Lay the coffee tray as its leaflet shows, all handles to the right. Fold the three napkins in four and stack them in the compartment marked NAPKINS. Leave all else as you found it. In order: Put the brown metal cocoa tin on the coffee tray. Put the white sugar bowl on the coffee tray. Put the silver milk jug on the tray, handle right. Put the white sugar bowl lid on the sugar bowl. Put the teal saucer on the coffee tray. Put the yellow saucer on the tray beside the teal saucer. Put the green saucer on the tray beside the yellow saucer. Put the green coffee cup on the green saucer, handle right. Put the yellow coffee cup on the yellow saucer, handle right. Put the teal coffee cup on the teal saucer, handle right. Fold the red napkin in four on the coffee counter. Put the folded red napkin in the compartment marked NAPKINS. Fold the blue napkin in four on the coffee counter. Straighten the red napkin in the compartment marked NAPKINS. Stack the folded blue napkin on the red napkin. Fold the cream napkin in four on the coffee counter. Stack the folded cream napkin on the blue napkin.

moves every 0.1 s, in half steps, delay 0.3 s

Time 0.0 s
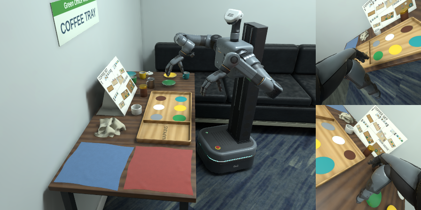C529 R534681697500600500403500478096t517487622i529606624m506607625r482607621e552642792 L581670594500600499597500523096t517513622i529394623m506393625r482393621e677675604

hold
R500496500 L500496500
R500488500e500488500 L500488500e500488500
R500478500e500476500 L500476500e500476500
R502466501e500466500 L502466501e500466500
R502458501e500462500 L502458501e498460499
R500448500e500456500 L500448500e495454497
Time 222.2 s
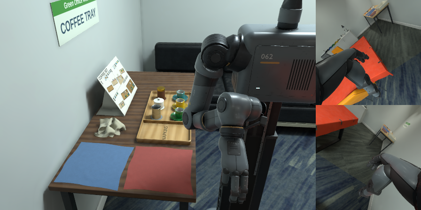C529 R551636380500600501484501401074t516501624i528592625m506592625r487540567e538640474 L702589357501600499515500599096t517513622i529394623m506393625r482393621e730594452

L498500499 B500500437
R498500501 B500500433
B500500429
B500500426
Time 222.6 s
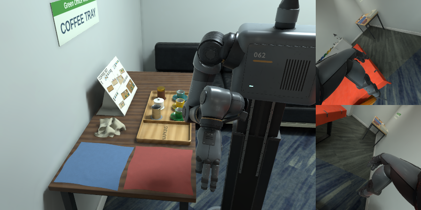C529 R535636391500600501468501405074t516501624i528592625m506592625r487540567e539640485 L681590343500600499531501595096t517513622i529394623m506393625r482393621e724594433

B500500423
B500500421
R504498500 L505502497 B499499508
B497495529
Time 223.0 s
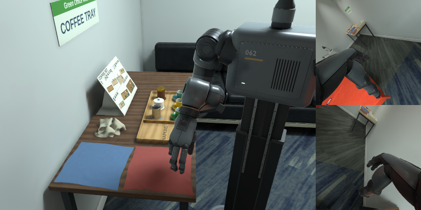C529 R519636409500600501449501414074t516501624i528592625m506592625r487540567e542640500 L651589331500600499551500586096t517513622i529394623m506393625r482393621e712594409

R504498502 L506498506 B498494535
L506496511
hold
L486500496
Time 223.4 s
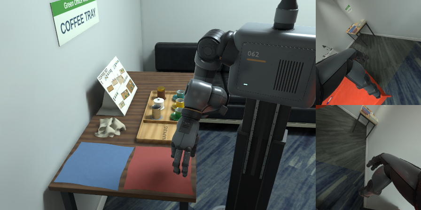C529 R523636404500600501453501412074t516501624i528592625m506592625r487540567e543640498 L659590331501600500547500588096t517513622i529394623m506393625r482393621e715594410

hold
R504500498
hold
hold
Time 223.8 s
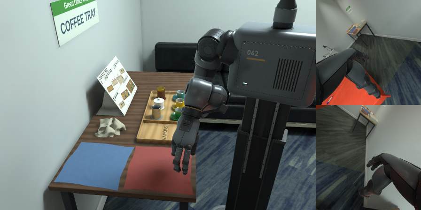C529 R522637406500600500452501412074t516501624i528592625m506592625r487540567e543640499 L657589332501600499548500588096t517513622i529394623m506393625r482393621e715594410

hold
hold
B500500500
hold
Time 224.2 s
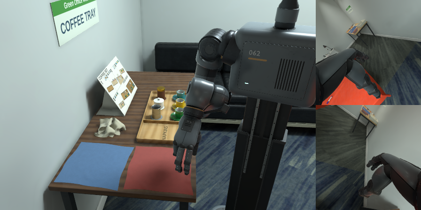C529 R524636406500600500452500412074t516501624i528592625m506592625r487540567e543640499 L659589332500600499547501588096t517513622i529394623m506393625r482393621e715594411

hold
hold
hold
hold
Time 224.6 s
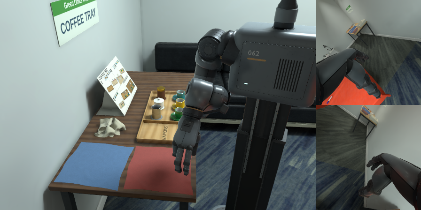C529 R523636406500600501452501412074t516501624i528592625m506592625r487540567e544640499 L658590333500600499547500588096t517513622i529394623m506393625r482393621e715594411

B501500503
B500500507
B500500510
B500500509
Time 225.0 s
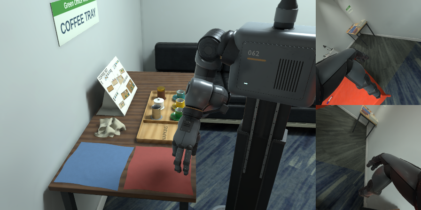C529 R523636405500600501452501412074t516501624i528592625m506592625r487540567e543640499 L658589332500600499547500588096t517513622i529394623m506393625r482393621e715594411

B500500498
R498508501e500508500 L496508497e499506498
R495522503e501520502 L492522497e501518497
R496536502e501534502 L496534500e499534498
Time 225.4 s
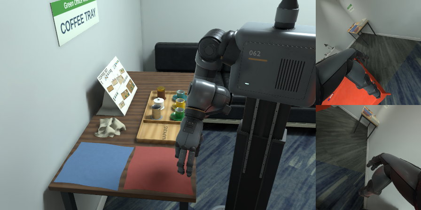C529 R525636404500600501454501411074t516501624i528592625m506592625r487540567e543640497 L662589334500600499545501589096t517513622i529394623m506393625r482393621e717594413

R502546499e502540504 L503544501e499544503
R504550498e501540506 L507550501e499548507
R502546499e500540504 L505546502e500544504
R500540500e499542498 L499540503e500540500
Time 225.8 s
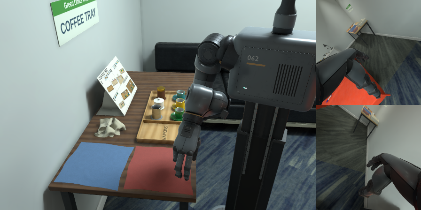C529 R524642405500600501453501412074t516501624i528592625m506592625r487540567e543644498 L659595333501600499546500589096t517513622i529394623m506393625r482393621e716598412

R500540500e501542497 L496540502e500540500
R499542498e500540500 L497542499e500542500
R500540500e500540500 L500540500e500540500
R500538500e500540500 L502540499e500540500
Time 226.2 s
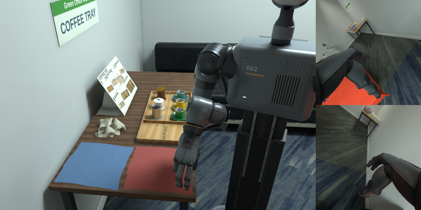C529 R524653405500600501453501412074t516501624i528592625m506592625r487540567e543653499 L660606333500600499546501589096t517513622i529394623m506393625r482393621e716608413

R500536500e499540498 L502538499e500538500
R500534500e498540496 L500534500e501538497
R498528501e497542490 L498526501e501534493
R500514500e498528492 L498514501e500520496
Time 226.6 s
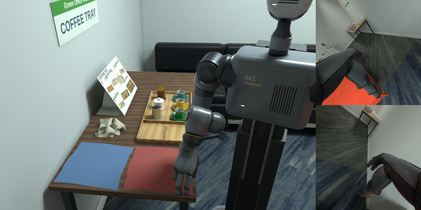C529 R524662404500600501453501412074t516501624i528592625m506592625r487540567e544662499 L660615333500600499546500589096t517513622i529394623m506393625r482393621e716617413

R500504500
hold
hold
hold
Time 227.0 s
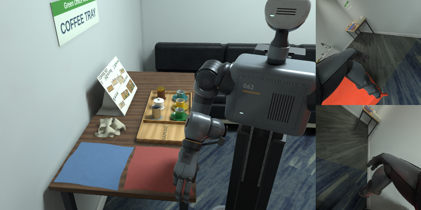C529 R524666404500600500453501412074t516501624i528592625m506592625r487540567e543670498 L660619333500600499546501589096t517513622i529394623m506393625r482393621e716624412

hold
B494500500
B480500500
B467500499
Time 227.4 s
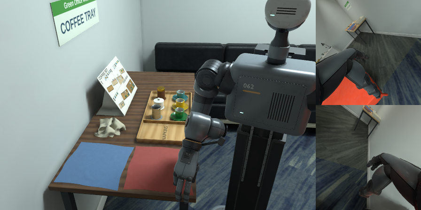C529 R524666404500600501453501412074t516501624i528592625m506592625r487540567e543670498 L660619333500600499546501589096t517513622i529394623m506393625r482393621e716624412

B464500496
B472500495
B486500494
B498500491
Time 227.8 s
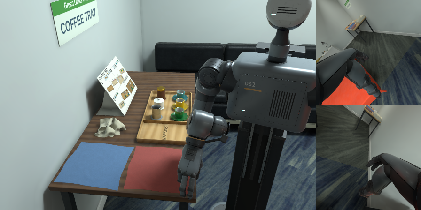C529 R529667412500600501454501411074t516501624i528592625m506592625r487540567e546670504 L665620341501600500545500589096t517513622i529394623m506393625r482393621e720624420

L490508480 B502501487
B502501483
B500501475
R504494511 L504494511 B499501466
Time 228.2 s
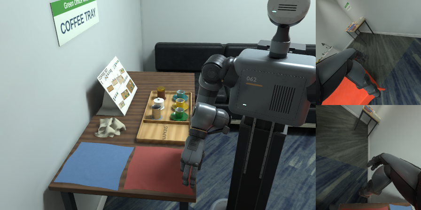C529 R530666419500600500452500412074t516501624i528592625m506592625r487540567e550670512 L665619346500600499547501588096t517513622i529394623m506393625r482393621e723624425

B499501457
L495502496 B500501450
B500501444
R497502500 L496502498 B500501438
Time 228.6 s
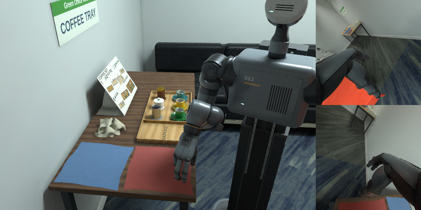C529 R525666428500600500445500417074t516501624i528592625m506592625r487540567e552670517 L653619343500600499555501584096t517513622i529394623m506393625r482393621e717624417

B500501433
B500501429
B500501425
L499500499 B500501422
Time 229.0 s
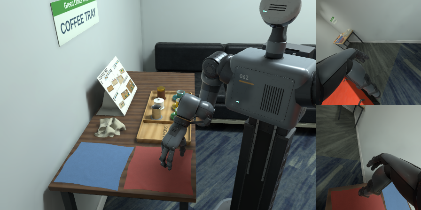C529 R514666444500600501431501428074t516501624i528592625m506592625r487540567e557670528 L625620338500600499569500573096t517513622i529394623m506393625r482393621e703624401

B500501419
R500500503 B500501418
L501498503 B500501417
B500501418
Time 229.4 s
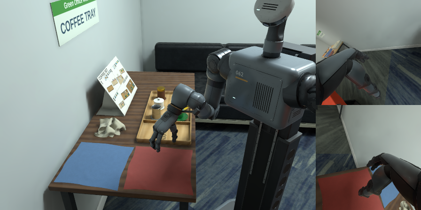C529 R506666469501600500416501446074t516501624i528592625m506592625r487540567e567670540 L590620340500600499584500555096t517513622i529394623m506393625r482393621e681624384

B500501419
B500501421
B500501423
B500501427
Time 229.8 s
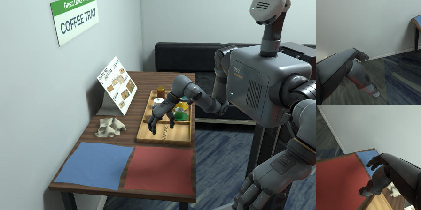C529 R505666498501600500405501468074t516501624i528592625m506592625r487540567e582670551 L554619353500600499595500532096t517513622i529394623m506393625r482393621e653624372

B501501431
B501501437
R500500498 B500501442
B500501448
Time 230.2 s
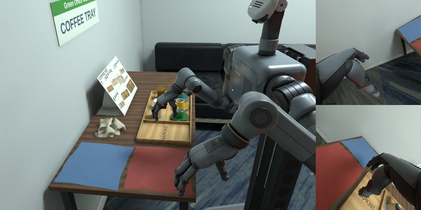C529 R510666524501600500400501491074t516501624i528592625m506592625r487540567e597670558 L524619371500600499600500510096t517513622i529394623m506393625r482393621e624624367

B501501456
L502500498 B501501463
R498500498 L502500498 B500501470
B500501477
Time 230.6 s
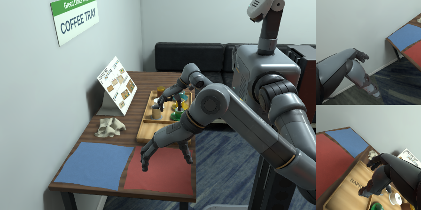C529 R517666542501600500400501508074t516501624i528592625m506592625r487540567e610670561 L504619389500600499600500492096t517513622i529394623m506393625r482393621e602624368

B501501486
L502500498 B501501494
B507501499
B519501500
